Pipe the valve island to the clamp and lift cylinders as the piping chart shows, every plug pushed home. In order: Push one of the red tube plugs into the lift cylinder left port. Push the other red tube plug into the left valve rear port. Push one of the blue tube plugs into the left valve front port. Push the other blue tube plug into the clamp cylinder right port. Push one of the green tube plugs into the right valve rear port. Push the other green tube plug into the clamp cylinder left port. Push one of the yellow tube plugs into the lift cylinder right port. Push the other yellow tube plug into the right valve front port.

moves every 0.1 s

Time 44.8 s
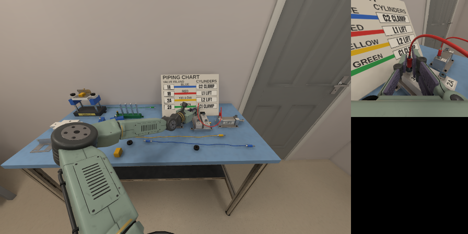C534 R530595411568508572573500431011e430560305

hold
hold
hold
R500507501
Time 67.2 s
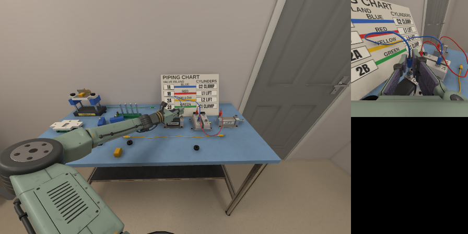C534 R505592405575509566566500425011e418559289

R501506501
R501508501
R500507500
R500507500
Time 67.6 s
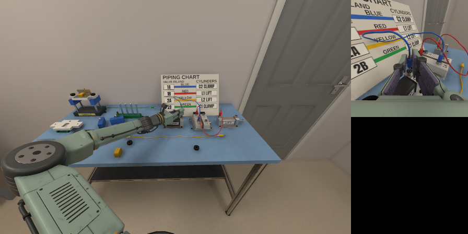C534 R505595405575509566566500425011e418562289

R500506500
R500506501
hold
hold
R500506501
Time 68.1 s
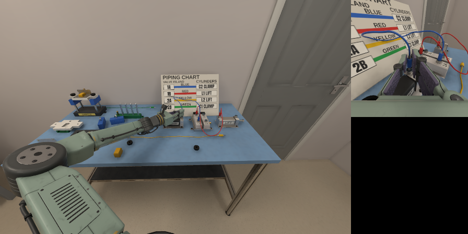C534 R505596405575509566566500425011e417563290

R500510501
R500514501
R500515501
R500514501
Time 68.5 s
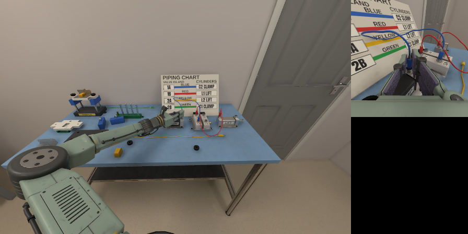C534 R505598405575507566566501425011e417568290

hold
R500506501
R500503501
R500501501
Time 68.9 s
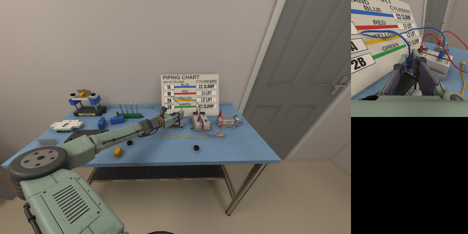C534 R505598405575507566566500425011e417567290

R500499501
hold
hold
R500499501500500500514
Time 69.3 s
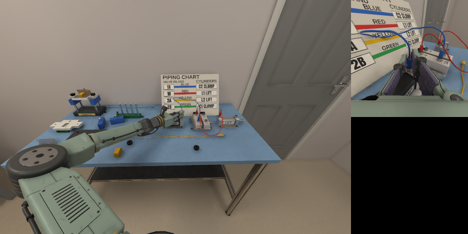C534 R505598405575509566566500425011e417565290

hold
hold
hold
hold
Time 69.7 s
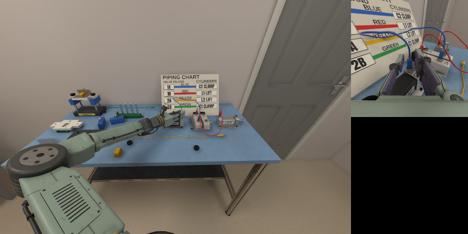C534 R505598405575509566566500425025e417565290

hold
R488499491497496498500
R468496477490488494500e478505460
R453493470484482490500
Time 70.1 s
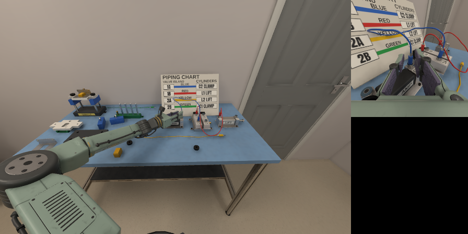C534 R502598403572510569569496428025e413566282

R453492472482480488500
R455491480481479487500
R456486488480478487500
R458480498480478488500
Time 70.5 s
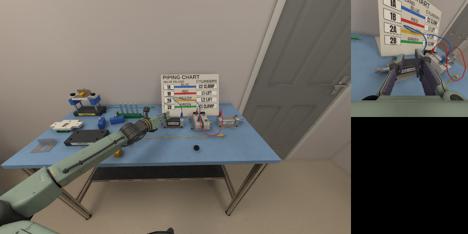C534 R480593392548521585584463461025e405579262

R458475507480478488500
R459472514480477488500e503477509
R462470520480477487500e507466518
R469471523480477487500
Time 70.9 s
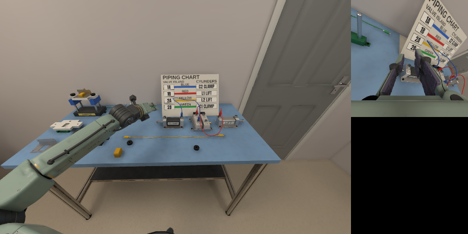C534 R463582396525540588581442503025e406571263

R479474525480477488500
R495481527480477488500
R513489530480477488500e533460552
R519496524485482491500e530471543
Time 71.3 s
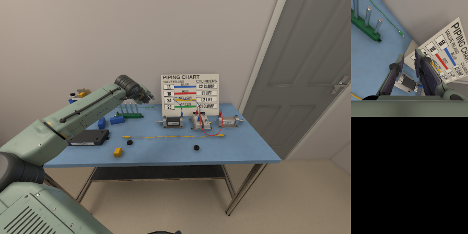C534 R459574407508562578562436545025e415554280

R513498513e518484523
R503499503498497499500
hold
hold
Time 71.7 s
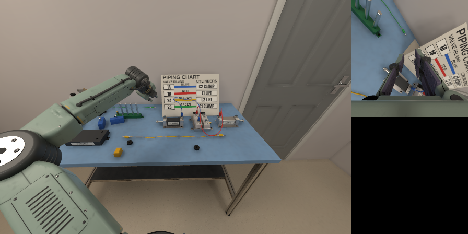C534 R463573410504567574555437555025e420550286

B501501499
B504505498
B508511496
R499501501 B512517494
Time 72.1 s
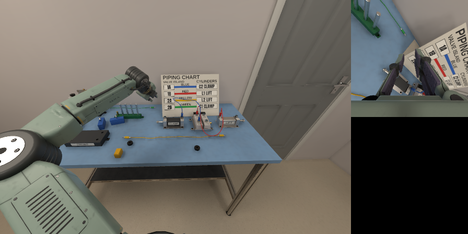C534 R463573410504567574555437554025e420550286

B516522492
B520526491
B524531489
B527535487
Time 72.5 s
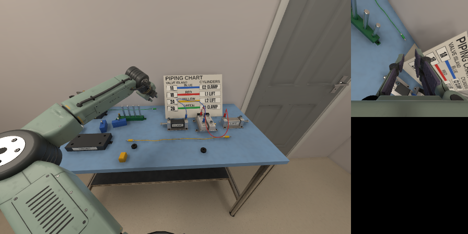C534 R463573411504567574555437554025e419550286

B529538486
B530540485
B532542484
B532542484
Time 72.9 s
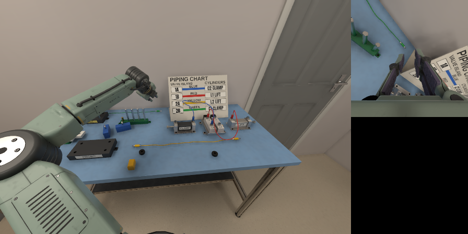C534 R463573411504567574555437554025e418550288

B534543484
B533543484
B531541485
B529538486
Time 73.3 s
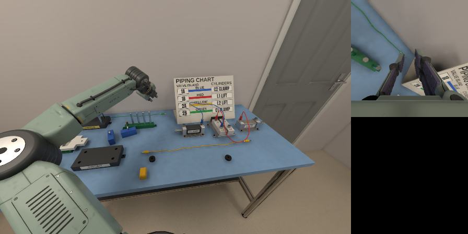C534 R463573411504567574555437554025e420550286

B527535487
B524531489
B521528490
B517523491
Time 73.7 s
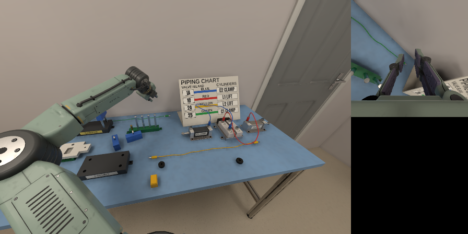C534 R463573411504567574555437554025e420550286

B514518493
B509512495
B505507498
hold
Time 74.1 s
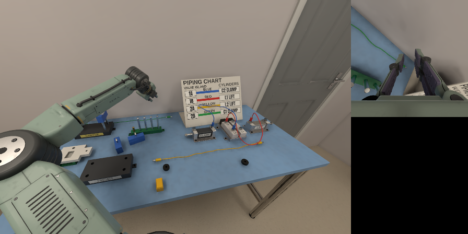C534 R463573411504567574555437554025e420550286

hold
hold
hold
hold
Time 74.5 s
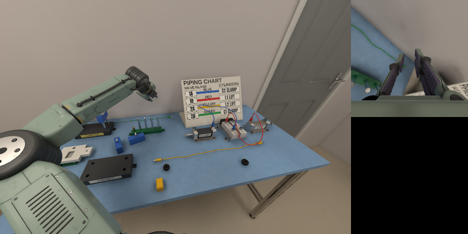C534 R463573411504567574555437554025e420550286

R515507509493492495500e514503524
R529515518485484491500e531504546
R534523520481481489500
R526526516481479489500
